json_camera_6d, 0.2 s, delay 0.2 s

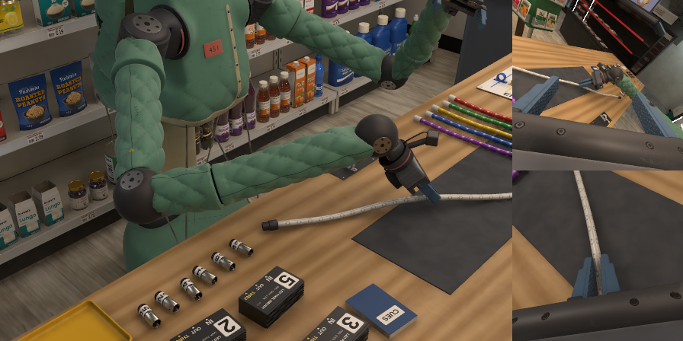R 383 50 1382, 67 58 46, 10 54 -84, 11. L 495 -380 1547, -21 66 -72, -92 -39 -9, 110. Camera 828, 0 -84 -54
{"right": {"position": [0.383, 0.050, 1.382], "rotation": [0.733, -0.609, -0.301, 0.105, 0.539, -0.836], "gripper": 0.011}, "left": {"position": [0.495, -0.380, 1.547], "rotation": [0.339, -0.646, -0.684, -0.917, -0.390, -0.086], "gripper": 0.110}}

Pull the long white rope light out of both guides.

{"right": {"position": [0.385, 0.061, 1.391], "rotation": [0.739, -0.602, -0.301, 0.096, 0.537, -0.838], "gripper": 0.000}, "left": {"position": [0.496, -0.380, 1.547], "rotation": [0.339, -0.647, -0.683, -0.917, -0.390, -0.086], "gripper": 0.110}}
